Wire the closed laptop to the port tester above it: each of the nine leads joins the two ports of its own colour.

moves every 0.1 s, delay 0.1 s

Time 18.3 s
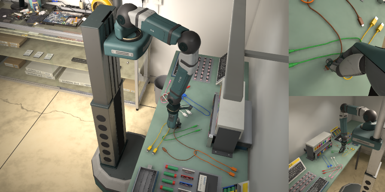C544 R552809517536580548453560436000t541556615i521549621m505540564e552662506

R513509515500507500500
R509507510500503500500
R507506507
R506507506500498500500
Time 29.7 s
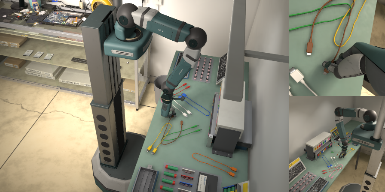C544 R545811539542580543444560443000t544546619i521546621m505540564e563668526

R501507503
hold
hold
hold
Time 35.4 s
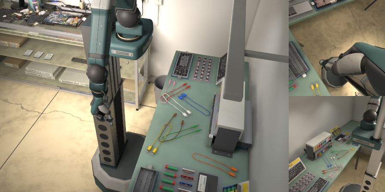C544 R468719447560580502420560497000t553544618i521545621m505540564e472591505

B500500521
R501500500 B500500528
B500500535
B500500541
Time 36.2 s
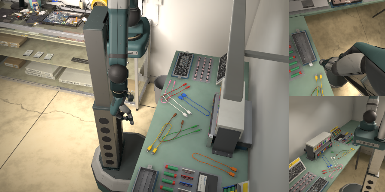C544 R492719449558580515423560480000t553544618i521545621m505540564e485591507

B500500568
B500500573
B500500577
B500500579
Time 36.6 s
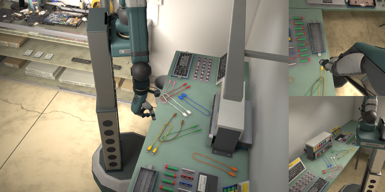C544 R515719457554580527428560465000t553544618i521545621m505540564e496591511

B500500581
B500500584
B500500586
B500500586
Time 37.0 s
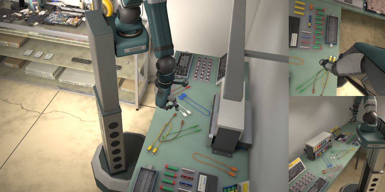C544 R541719473545580540441560446000t553544618i521545621m505540564e507591519

B500500586
B500500585
B500500585
B500500584
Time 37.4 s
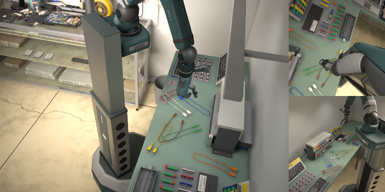C544 R561719494533580550456560433000t553544618i521545621m505540564e516591530

B500500581
B500500577
B500500574
B500500571
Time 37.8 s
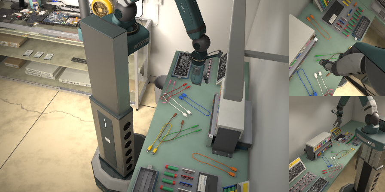C544 R573719515522580556471560426000t553544618i521545621m505540564e522591542

B500500566
B500500561
B500500556
B500500550
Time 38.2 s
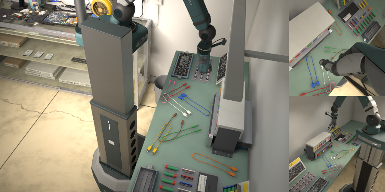C544 R580719538509580559488560421000t553544618i521545621m505540564e524591552

B500500544
B500500538
R500500499 B500500532
B500500525
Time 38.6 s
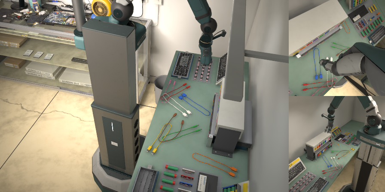C544 R582719551502580560497560420000t553544618i521545621m505540564e525591559

B500500517
R500500499 B500500510
B501500504
B507500500
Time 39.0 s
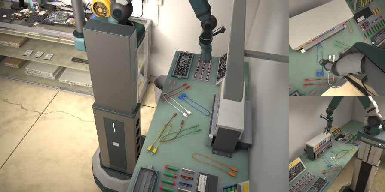C544 R582719555500580560500560420000t553544618i521545621m505540564e525591561

B517500499
B528500499
B538500500
B547500500
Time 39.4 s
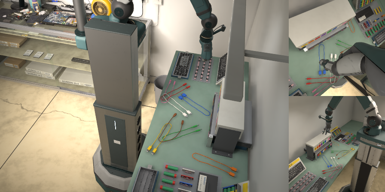C544 R585719562500580560500560420000t553544618i521545621m505540564e528591571

B554500500
R500500501 B560500500
B564500500
B568500500
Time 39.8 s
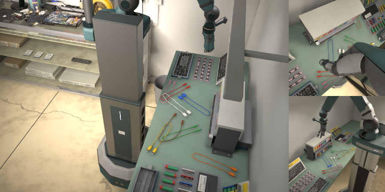C544 R592719585500580560500560420000t553544618i521545621m505540564e536591595

B569500500
B568500501
B564500501
B561500500
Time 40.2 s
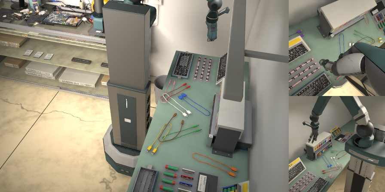C544 R602719617500580560500560420000t553544618i521545621m505540564e545591622

B555500500
B548500500
B539500500
B529500500
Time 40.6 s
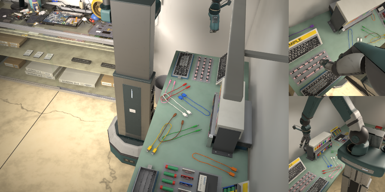C544 R608719635500580560500560420000t553544618i521545621m505540564e551591643

B519500500
hold
B501500496
B499500487
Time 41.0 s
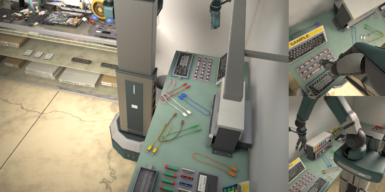C544 R610719642500580560500560420000t553544618i521545621m505540564e553591647

B500500475
B500500465
R500500500 B500500456
B500500447
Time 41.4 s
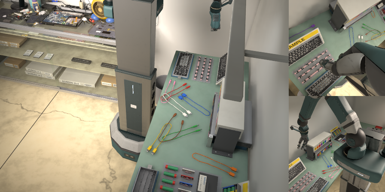C544 R609719632505580560493560420000t553544618i521545621m505540564e553591642

B500500439
B500500432
B500500427
R500500500 B500500423
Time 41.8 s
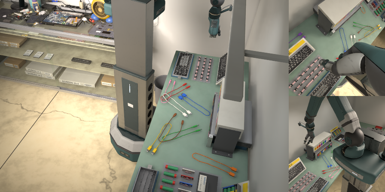C544 R604719611516580558479560423000t553544618i521545621m505540564e550591631

B500500420
B500500419
B500500418
B500500420
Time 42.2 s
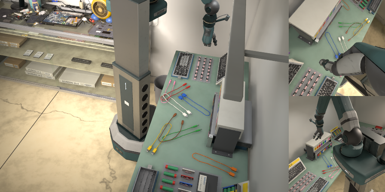C544 R591719583531580552459560432000t553544618i521545621m505540564e545591618

B500500423
B500500427
B500500432
B500500438
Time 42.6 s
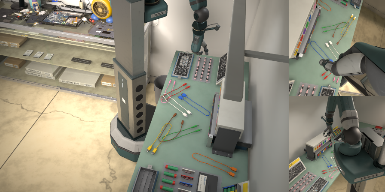C544 R575719564542580544445560442000t553544618i521545621m505540564e538591608

B500500446
B500500455
B500500465
R501500501 B500500474
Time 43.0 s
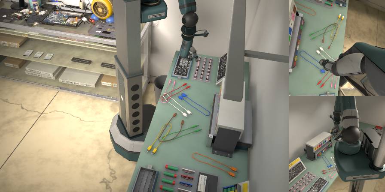C544 R564719555547580538438560450000t553544618i521545621m505540564e532591603

B500500485
hold
hold
B500500500
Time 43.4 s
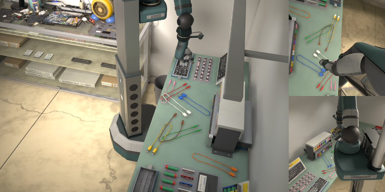C544 R560719553548580536436560452000t553544618i521545621m505540564e531591602

R500503500
R500509500e500509500
R500516500e500517501
R500522500e500522500
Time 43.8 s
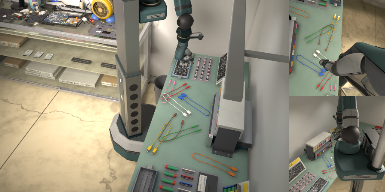C544 R560722553548580536436560452000t553544618i521545621m505540564e531595602

R500525500e501523497
R500524500e501522498
R500522500e500521499
R500520500e500520500
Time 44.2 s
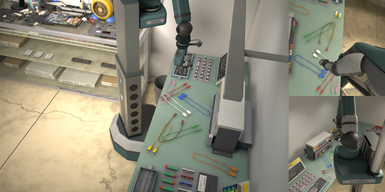C544 R560734553548580536436560452000t553544618i521545621m505540564e531604601

R500519500e500520501
R500520500e500521501
R500522500e500521500
R500520500e500520501
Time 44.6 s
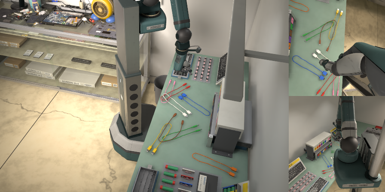C544 R560743553548580536436560452000t553544618i521545621m505540564e531613601

R500513500e498517504
R500505500
R500501501
hold
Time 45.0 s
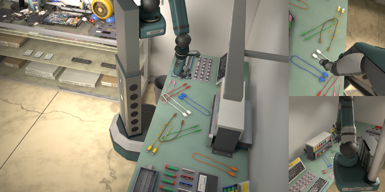C544 R560746553548580536436560452000t553544618i521545621m505540564e531618602

hold
hold
R499508494497492499500t486494505i500516504m500496514
R498516488493483498500t468483507i500521504m500510549
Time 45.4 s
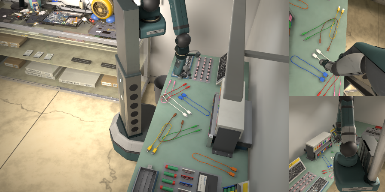C544 R560746553548580536437560451000t552544618i521546621m505540565e531618601

R498524482489476498500m499526557
R499528479486471499500m499523537
R499529479485469500500t489497500m499517512
R498529479484468502500m500509504
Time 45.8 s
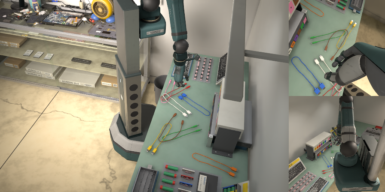C544 R559757545536585539462551423019t521528625i521566625m504558622e532625594

R498529479484469504500
R499529480484469505500
R499529481483470507500m500501501
R499529481483470508500
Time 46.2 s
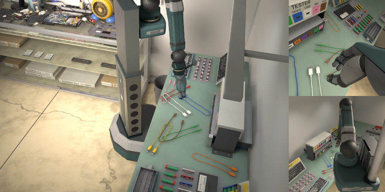C544 R558770536514594530501530405023t515528625i521566625m505566625e534635586

R499529481482471509500
R499529482482472510500
R499529483482472512500
R499529484481473513500
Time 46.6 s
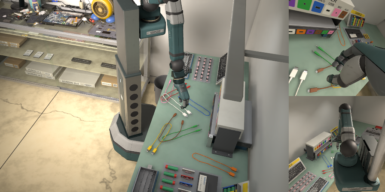C544 R557782527492600506539509408024t515528625i521566625m504566626e536647579

R498529483481474514500
R498530483481475516500
R498531484480476517500
R498530485480477517500
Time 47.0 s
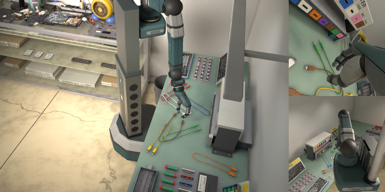C544 R556795518475593472571498429024t515528625i521566625m504566626e538663574

R498526487483481516500
R499520489487486512500
R500511494492493507500
hold
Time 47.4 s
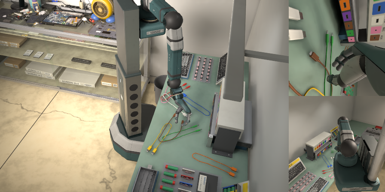C544 R555804512468577446586500449024t515528625i521566625m504566626e539675572

R500500500
R500500500500500500500
R500500500
Rt500496501i500506502m500496497
Rt499484502i498518503m500484486
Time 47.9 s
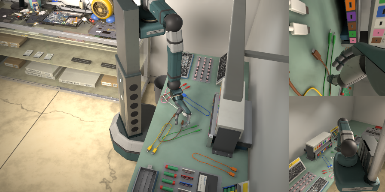C544 R555804512467576444586500450024t515527625i521567625m504566625e539676572

Rt500471500i496530500m501477467
Rt500467497i495531496m502485462
Rt500475497m501495470
Rm501499485
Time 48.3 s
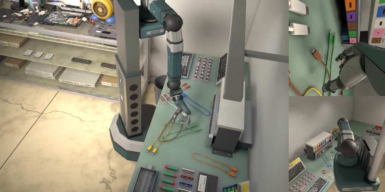C544 R555804512467576444586500450065t515493624i516603624m506544583e539676572

Rm500498493
Rm500500495
hold
hold
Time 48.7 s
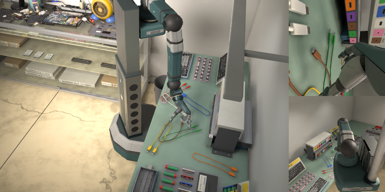C544 R555804512467576444586500450072t515488623i516605623m506544575e539676572

hold
Rt500515501i499485501
Rt500517500i499481497
Rt500515496i500484493
Rt500512489i501486484
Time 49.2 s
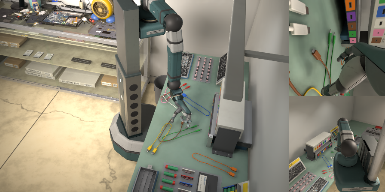C544 R555804512467576444586500450045t515504623i515586621m506544575e539676572

Rt501511485i501489487
Rt501511488i501490492
Rt501513493i501491498
Rt501510497i501494499
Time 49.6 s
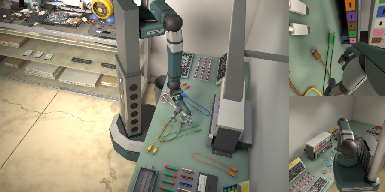C544 R555804512467576444586500450021t516521607i517570608m506544575e539676572

Rt501504499i501495500
hold
Ri500498500
Rt500502500
Rt500503500
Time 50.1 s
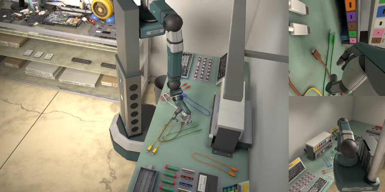C544 R555804512467576444586500450017t517523607i517567608m506544574e539676572

Rt500500499i500499499
Rt500504498i501494498m500500498
Rt500501500i500499500m500500499
Rt501505499i501496499m500500498
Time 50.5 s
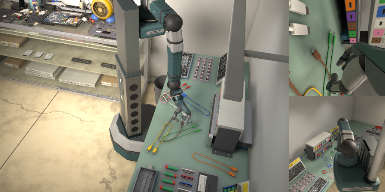C544 R555804512467576444586500450011t517527606i518564607m506544573e539676572

Rt500500501i499503501m500500501
hold
hold
Ri500501500
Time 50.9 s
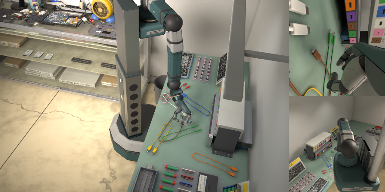C544 R555804512467576444586500450012t517528607i517567608m506544574e539676572

R502503504
R508510512500498500500
R512516518500496500500
R511518516500497500500
R507517510500498500500
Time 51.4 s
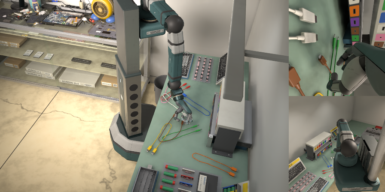C544 R558809517469576443588500453012t517527607i517567607m506544574e542680572

R503514504
R501510502
hold
hold
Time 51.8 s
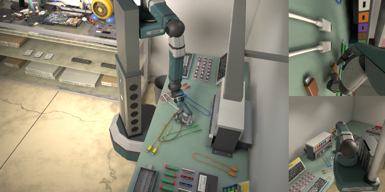C544 R559814519470576443589500454012t517527606i517567607m506544574e543684572

hold
Rt501504500i500497500
Rt501505500i500495500
hold
Ri501495500
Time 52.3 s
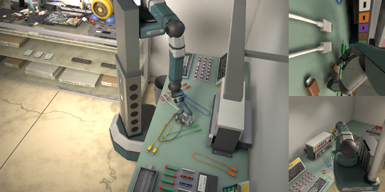C544 R559814519470576443589500454007t517531606i518563608m506544574e543684572

Ri500495500
Rt500502500
Rt500502500i500495500
Rt500499500i500499500
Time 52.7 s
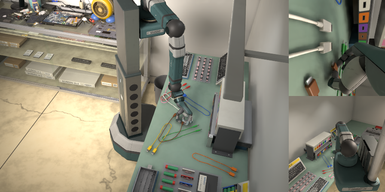C544 R559814519470576443589500454003t517533606i518559608m506544574e543684572

Rt501501498i501497498m500500499
Rt501505497i501495497m500500497
Rt501506497i501494497
Rt500506498i501493497m500500497
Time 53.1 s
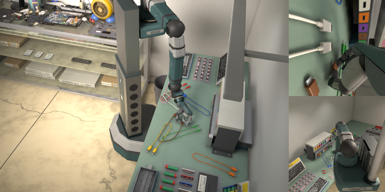C544 R559814519470576443589500454002t518534605i518558607m506544572e543684572

Rm500500497
Rt500506498m500500497
Rm500500497
Rm500500497
